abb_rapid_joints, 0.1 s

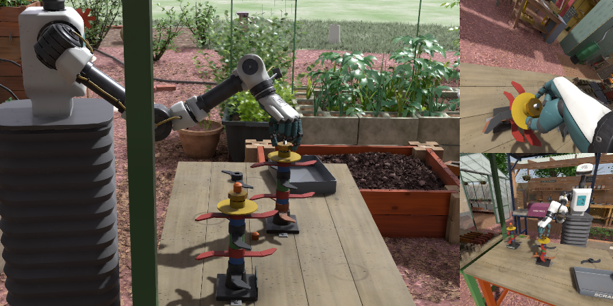R joints 46 8 77 -18 -94 36, 609 -361 241, 1 1 -100, 70 -71 0, 30, tips 15 16 124, 15 78 125, 6 44 74, -10 41 65, -22 39 59. Torso joints 448. Base. Camera 190 -2082 788, 15 94 -31, 99 -15 1
MoveAbsJ [46.4,7.8,76.5,-17.7,-93.7,35.7], vmax, fine, tool0;
g_MoveTo 30.2;
Set_thumb [15.0,15.7,124.3];
Set_index [14.8,77.9,125.3];
Set_middle [6.1,43.7,73.8];
Set_ring [-9.8,40.8,65.0];
Set_little [-21.7,39.0,59.0];
Set_torso [448.4];
Set_base [0.0,0.0,0.0];

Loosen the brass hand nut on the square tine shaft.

MoveAbsJ [53.1,3.5,61.2,-33.1,-99.3,61.6], vmax, fine, tool0;
g_MoveTo 22.8;
Set_thumb [15.0,20.7,124.3];
Set_index [14.8,72.9,125.3];
Set_middle [6.1,43.8,73.9];
Set_ring [-9.8,40.0,66.4];
Set_little [-21.2,39.3,58.4];
Set_base [0.0,-0.1,0.0];
